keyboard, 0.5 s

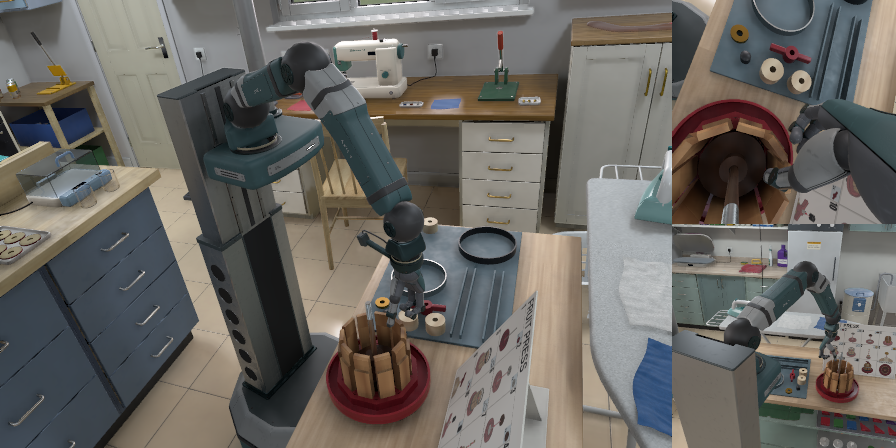R 23 747 794, -44 80 -42, 58 60 54, 20, tips 15 34 126, 23 68 91, 5 69 98. Base. Camera 1699, -7 53 85, 99 14 0

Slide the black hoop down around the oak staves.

> r3 z2 thumb -1 -3 1 index 0 1 6 middle 0 0 1
